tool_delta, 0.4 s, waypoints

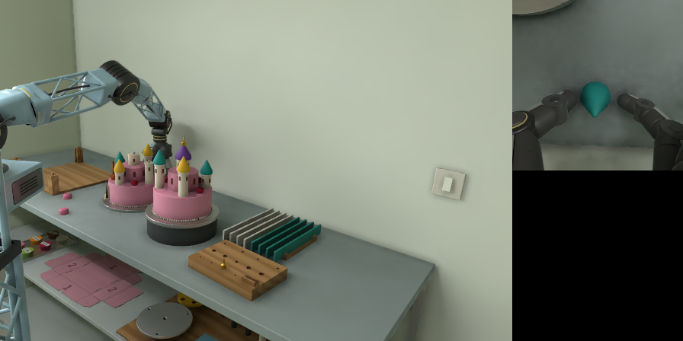R -402 633 1843, 1 100 0, -81 1 58, 51, tips 0 -38 175, 30 124 157, 0 36 178, -30 124 157. Base. Camera 658, 2 29 96, 100 -6 0

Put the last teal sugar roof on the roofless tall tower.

R500500502500500500490t500502501i500500499m500496501r500501499 B500500500
